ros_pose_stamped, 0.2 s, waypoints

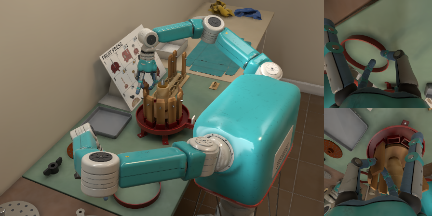R 500 -47 969, -7 19 -98, -98 -19 4, 18, tips 0 -16 122, 86 0 117, 0 16 123, -85 0 118. L 369 352 833, -29 -18 -94, 79 52 -34, 20, tips 0 17 123, 96 0 108, 0 -16 123, -93 0 111. Base. Camera -257 950 1760, 45 -67 -59, -83 -56 0
right_pose: {position: {x: 0.5002, y: -0.0468, z: 0.9688}, orientation: {x: -0.766, y: 0.635, z: 0.090, w: 0.050}}
right_gripper: {position: 0.0185}
right_thumb: {thumb_x: 0.0000, thumb_y: -0.0161, thumb_z: 0.1220}
right_index: {index_x: 0.0858, index_y: 0.0000, index_z: 0.1170}
right_middle: {middle_x: 0.0000, middle_y: 0.0158, middle_z: 0.1227}
right_ring: {ring_x: -0.0850, ring_y: 0.0000, ring_z: 0.1175}
left_pose: {position: {x: 0.3686, y: 0.3520, z: 0.8326}, orientation: {x: -0.468, y: -0.867, z: 0.150, w: 0.084}}
left_gripper: {position: 0.0198}
left_thumb: {thumb_x: 0.0000, thumb_y: 0.0169, thumb_z: 0.1231}
left_index: {index_x: 0.0963, index_y: 0.0000, index_z: 0.1083}
left_middle: {middle_x: 0.0000, middle_y: -0.0163, middle_z: 0.1230}
left_ring: {ring_x: -0.0930, ring_y: 0.0000, ring_z: 0.1114}
base: {forward: 0.0000, left: 0.0000, turn_left: 0.000}

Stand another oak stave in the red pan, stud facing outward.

right_pose: {position: {x: 0.5102, y: -0.0749, z: 0.9776}, orientation: {x: -0.743, y: 0.662, z: 0.088, w: 0.053}}
right_gripper: {position: 0.0320}
right_thumb: {thumb_x: 0.0000, thumb_y: -0.0231, thumb_z: 0.1228}
right_index: {index_x: 0.0905, index_y: 0.0000, index_z: 0.1139}
right_middle: {middle_x: 0.0000, middle_y: 0.0234, middle_z: 0.1227}
right_ring: {ring_x: -0.0907, ring_y: 0.0000, ring_z: 0.1134}
left_pose: {position: {x: 0.3686, y: 0.3518, z: 0.8329}, orientation: {x: -0.468, y: -0.867, z: 0.151, w: 0.084}}
left_gripper: {position: 0.0196}
left_thumb: {thumb_x: 0.0000, thumb_y: 0.0165, thumb_z: 0.1227}
left_index: {index_x: 0.0967, index_y: 0.0000, index_z: 0.1081}
left_middle: {middle_x: 0.0000, middle_y: -0.0167, middle_z: 0.1231}
left_ring: {ring_x: -0.0966, ring_y: 0.0000, ring_z: 0.1079}
